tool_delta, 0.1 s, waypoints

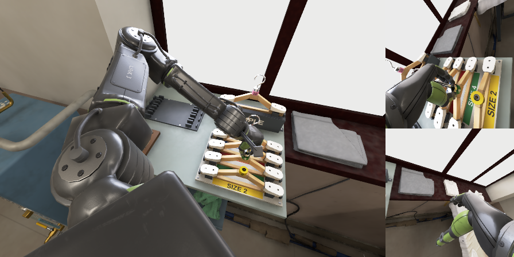R 516 238 154, 0 100 0, 81 0 59, 96, tips 15 -12 123, 21 106 124, 4 106 125, -13 107 122, -28 104 102. L 195 514 351, -1 100 0, -89 -1 -45, 16, tips 16 -30 124, 24 -62 126, 6 -60 125, -10 -40 59, -21 -40 53. Base. Head 54 48. Camera 638, 0 74 67, 100 0 0

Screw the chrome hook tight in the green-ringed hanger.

R499501501 L499499500501501521486t502477491i497516495m500509496r500499499l500500499 B500500500
